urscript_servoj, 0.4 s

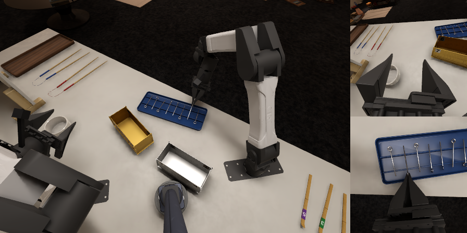R joints 12 36 87 73 65 34, 349 -141 834, -34 35 -87, 46 87 17, 2. L joints -60 -44 156 52 26 83, 264 312 950, 84 -34 -43, -51 -78 -37, 75. Camera -75 -1 1394, 55 -8 -83, -15 -99 0
servoj([0.2146, 0.6342, 1.5221, 1.2771, 1.1382, 0.5871]) # right
rq_move(250) # right
servoj([-1.0554, -0.7628, 2.7248, 0.9128, 0.4611, 1.4449]) # left
rq_move(0) # left

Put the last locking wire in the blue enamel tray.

servoj([0.2130, 0.6446, 1.5447, 1.2481, 1.1383, 0.5947]) # right
rq_move(255) # right
